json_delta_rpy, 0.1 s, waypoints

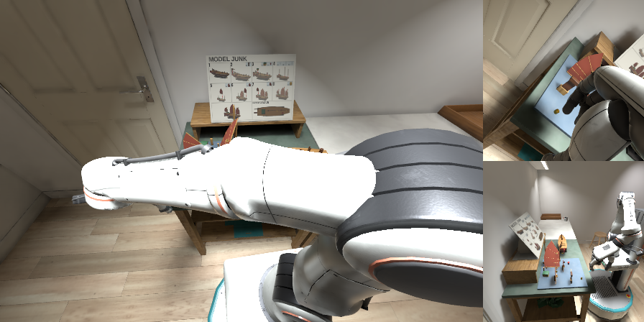R 376 345 128, 0 -10 -99, 100 -2 0, 51, tips 21 13 177, 21 109 173, 9 62 106, -14 57 94, -30 55 85. Base. Head -8 47. Camera 19 146 648, 67 -10 -73, -14 -99 0

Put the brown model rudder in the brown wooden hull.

{"arm": {"position": {"x": 14.8, "y": -1.8, "z": 1.6}, "rotation": {"roll": -1.4, "pitch": -0.6, "yaw": 0.2}, "grip": 0.31, "thumb": {"thumb_x": 0.8, "thumb_y": 6.2, "thumb_z": 0.0}, "index": {"index_x": 1.7, "index_y": -7.4, "index_z": -15.8}, "middle": {"middle_x": -0.4, "middle_y": 0.1, "middle_z": -0.5}, "ring": {"ring_x": 0.0, "ring_y": 0.1, "ring_z": -0.2}, "little": {"little_x": 0.2, "little_y": 0.1, "little_z": 0.1}}, "base": {"forward": 0.0, "left": -0.2, "turn_left": 0.0}, "head": {"pan": 0.0, "tilt": -0.7}}
